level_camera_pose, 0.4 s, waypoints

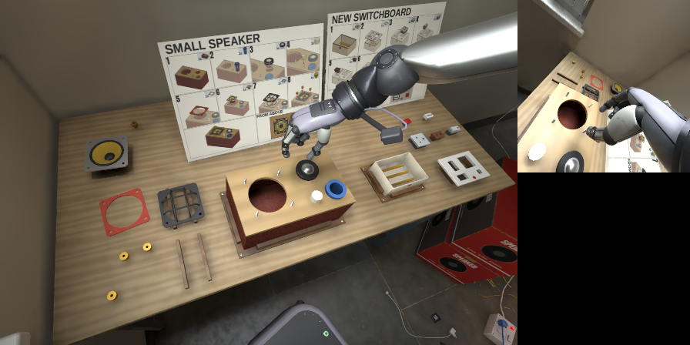R 113 398 287, -6 99 -15, -100 -6 1, 20, tips 13 17 104, 13 62 105, 5 37 62, -9 34 55. Base. Camera 630, 8 85 52, 100 -9 0
R528599322494599485400494501020t500500500i500500500m500500500r500500500 B500500500

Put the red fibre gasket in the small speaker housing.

R491602333480598505414480547020t500499500
